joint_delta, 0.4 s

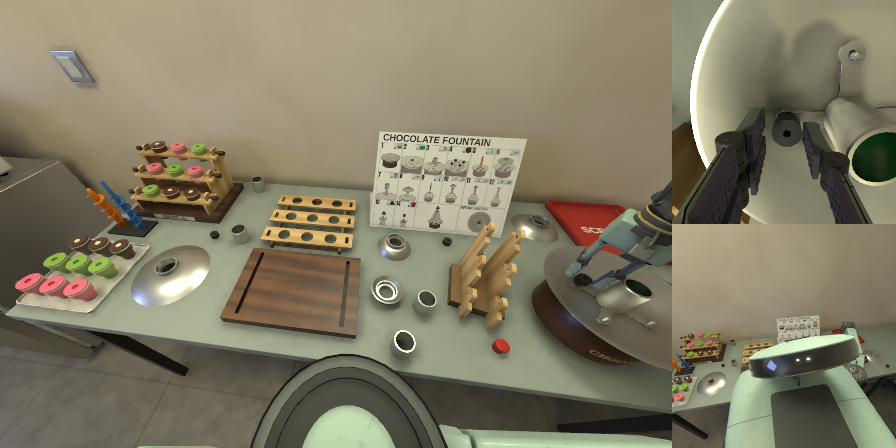R joints 93 100 -81 73 -83 101 -152, 565 -500 131, 0 0 -100, -72 -69 0, 31. Torso joints 619. Base. Camera 237 10 550, 70 9 -71, 12 -99 0

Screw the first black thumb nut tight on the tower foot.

R503503492503505493673485 B500500500
